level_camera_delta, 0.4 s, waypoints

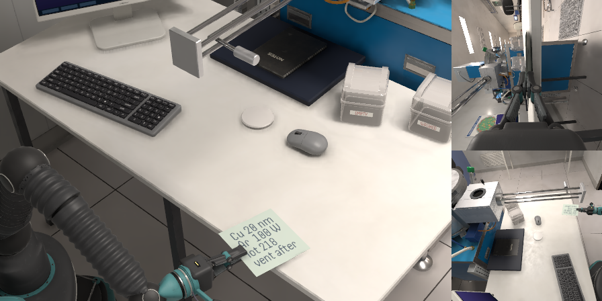R -24 1206 970, 82 7 56, -6 100 -4, 0. Camera 1218, -3 68 74, 100 4 0

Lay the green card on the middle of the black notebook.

R508453542498503503501
